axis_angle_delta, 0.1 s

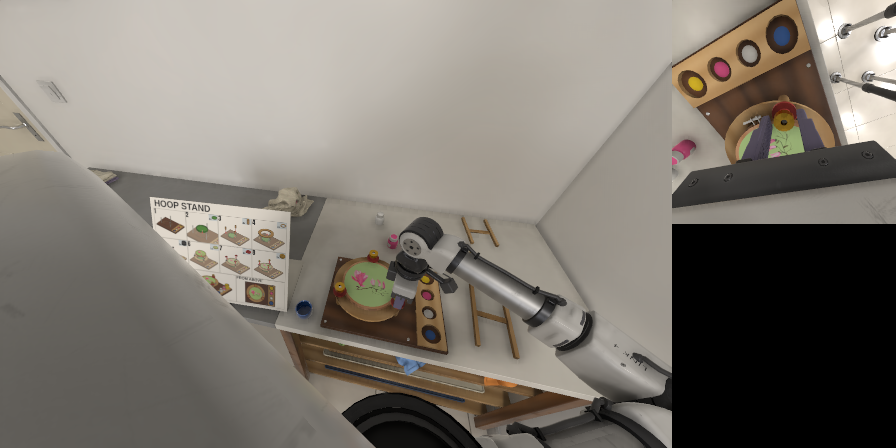R 577 102 105, 0 -1 -100, -97 -24 0, 35. Base. Camera 236 51 645, 58 45 -68, 61 -79 0

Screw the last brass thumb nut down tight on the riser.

position: 0.1 -0.1 0.0; rotation: 0.00 0.00 1.00 15.0
base: 0.0 0.0 0.0
